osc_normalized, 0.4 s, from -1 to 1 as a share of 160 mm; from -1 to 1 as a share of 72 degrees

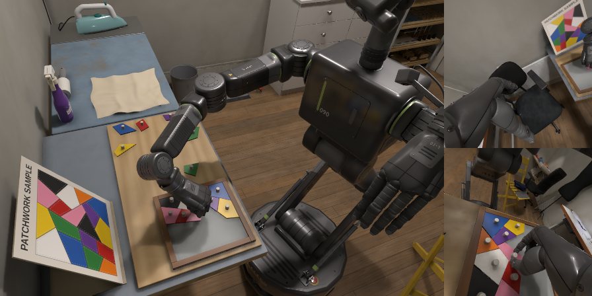R 525 -83 40, 0 -1 -100, -74 67 0, 3, tips 15 32 124, 16 57 126, 7 44 67, -10 41 60, -22 40 54. L 389 282 396, 0 0 -100, -100 0 0, 96, tips 15 12 123, 21 -106 124, 4 -106 125, -13 -107 122, -28 -104 102. Camera 810 354 819, -45 -55 -71, -80 60 5

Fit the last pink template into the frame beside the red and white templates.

[-0.009, -0.053, 0.118, 0.004, 0.004, -0.021, 0.71, -0.001, -0.058, 0.000, -0.006, 0.073, -0.005, 0.000, 0.001, 0.010, 0.000, -0.001, 0.013, -0.002, 0.003, 0.009, 0.000, 0.000, 0.000, 0.000, 0.000, 0.000, -1.00, 0.000, 0.000, 0.000, 0.000, 0.000, 0.000, 0.000, 0.000, 0.000, 0.000, 0.000, 0.000, 0.000, 0.000, 0.000]
